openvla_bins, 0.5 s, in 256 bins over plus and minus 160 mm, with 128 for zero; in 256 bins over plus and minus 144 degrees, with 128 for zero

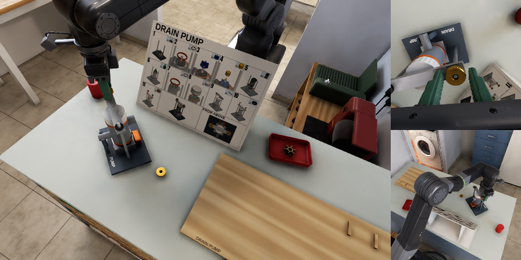R -240 -111 611, -8 59 80, -26 -79 56, 37. Base. Camera 646, 9 -59 -80

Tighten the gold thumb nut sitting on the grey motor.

128 128 128 129 121 118 44 128 128 128
